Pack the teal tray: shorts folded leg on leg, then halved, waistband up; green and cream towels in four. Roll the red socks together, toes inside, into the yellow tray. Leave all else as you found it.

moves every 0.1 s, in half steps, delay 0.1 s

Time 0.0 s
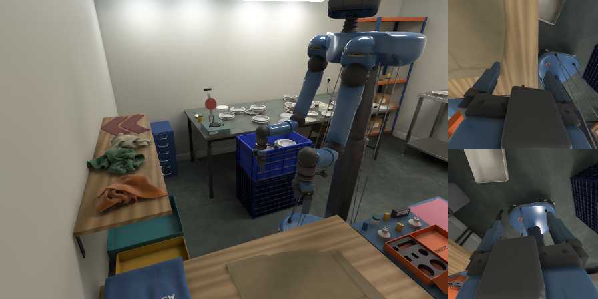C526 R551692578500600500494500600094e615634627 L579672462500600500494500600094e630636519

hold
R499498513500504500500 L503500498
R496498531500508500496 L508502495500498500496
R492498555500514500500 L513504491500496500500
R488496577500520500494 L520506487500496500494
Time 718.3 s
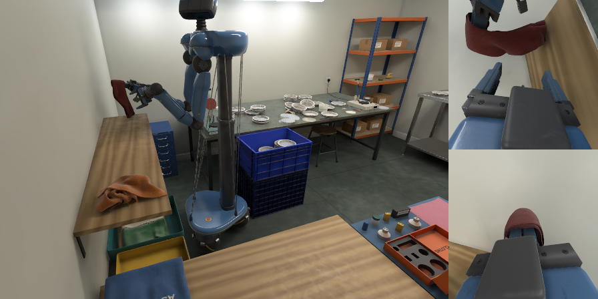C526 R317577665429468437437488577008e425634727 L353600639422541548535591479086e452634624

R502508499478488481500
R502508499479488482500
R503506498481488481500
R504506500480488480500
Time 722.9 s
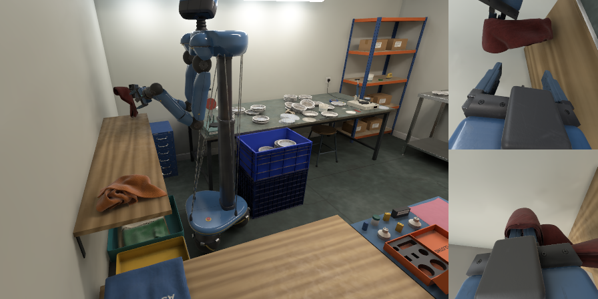C526 R321589663435481426505596471008e428635729 L353600639422541548535591479086e452634624

R503504501482494476500
R502504499482492476500
R502504499482492476500
R502506499484494475500
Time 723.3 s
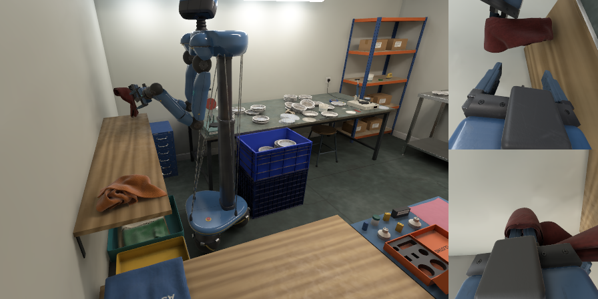C526 R321590663436484425524589460008e428635729 L353600639422541548535591479086e452634624

R502506499485494476500
R502504499483494478500
R503506501482494476500
R503506501485494476500
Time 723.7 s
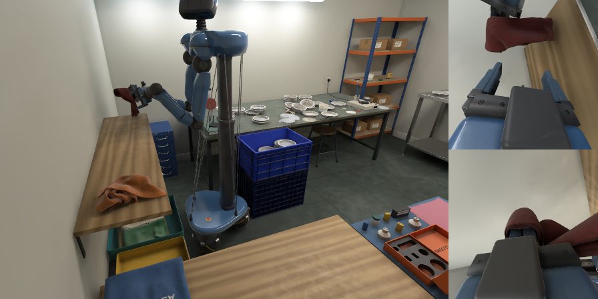C526 R321592663437486424541577452008e427635729 L353600639422541548535591479086e452634624

R500504500487494480500
R500502500490496488500
R500502500494498494500
hold
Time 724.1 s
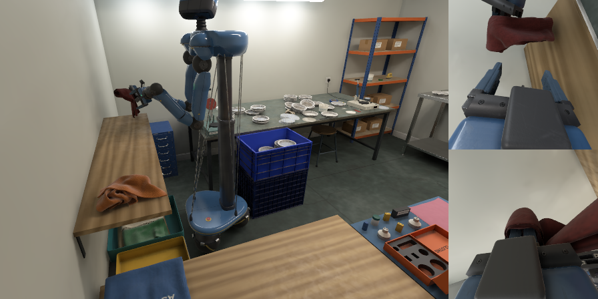C526 R322593663438488423554565446008e427635729 L353600639422541548535591479086e452634624

hold
hold
hold
hold
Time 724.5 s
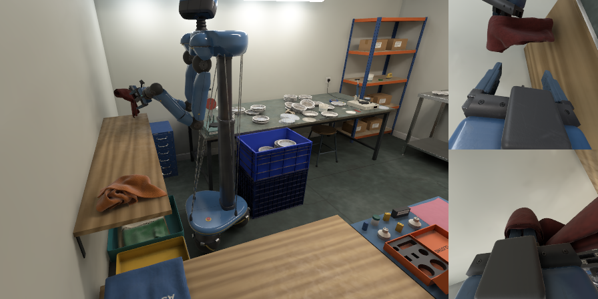C526 R322593663438487423554564446008e427635729 L353600639422541548535591479086e452634624

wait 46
R502498499504498495500
R502498499508498490500
R502498499510498486500
R502500499514498484500
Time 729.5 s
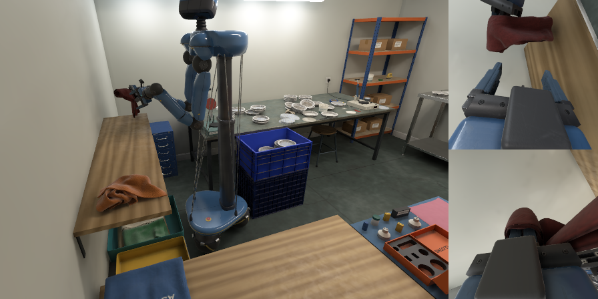C526 R322593663438492422557564448008e426634728 L353600639422541548535591479086e452634624

R502500499517498482500
R503500498517498482500
R503500498517498482500
R502502499517498482500
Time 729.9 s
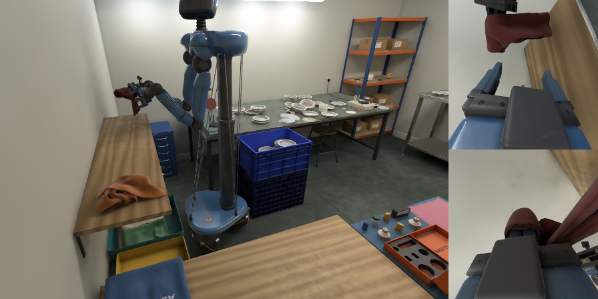C526 R322593662439509421566562457008e421634727 L353600639422541548535591479086e452634624

R503504501516498480500
R502504499513500480500
R502504499510502479500
R503504498509502477500
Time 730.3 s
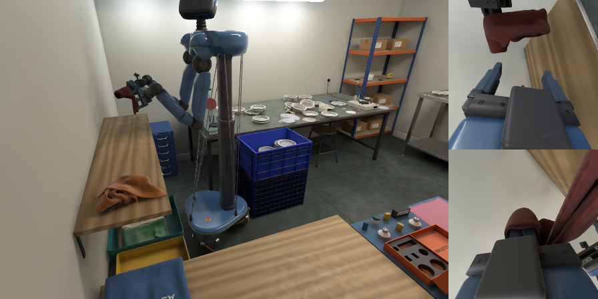C526 R322594662442527423574556464008e413632724 L353600639422541548535591479086e452634624

R503502498509502477500
R503502498509502477500
R503504498509502477500
R502504499509502477500
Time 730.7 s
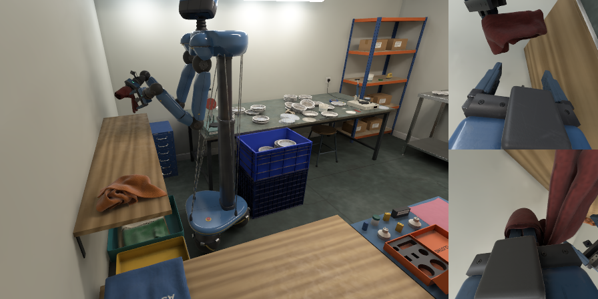C526 R323595662447542426582546466008e406629722 L353600639422541548535591479086e452634624

R502504499508502483500
R502502499506502487500
R502500499
hold
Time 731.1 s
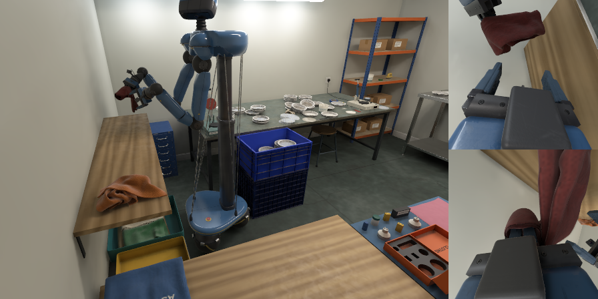C526 R323596662452553430587536467008e400627719 L353600639422541548535591479086e452634624

hold
hold
hold
hold
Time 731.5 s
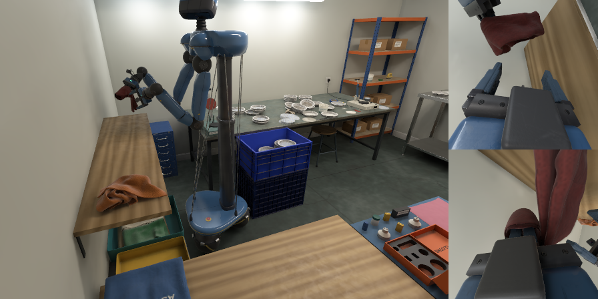C526 R323596661452553430588536467008e399626719 L353600639422541548535591479086e452634624

hold
hold
hold
hold
